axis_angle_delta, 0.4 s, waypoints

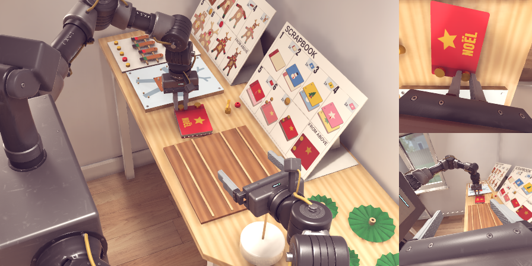R 460 -104 320, -3 98 -19, 100 4 3, 110. L 545 461 31, 1 0 -100, -97 26 -1, 19. Camera 60 -712 1078, 31 66 -68, 91 -42 1

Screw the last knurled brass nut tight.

right position: 0.0 0.0 0.0; rotation: -0.62 0.52 0.59 0.1
left position: 0.0 0.0 0.0; rotation: -0.08 0.13 -0.99 0.2; gripper: 3.4
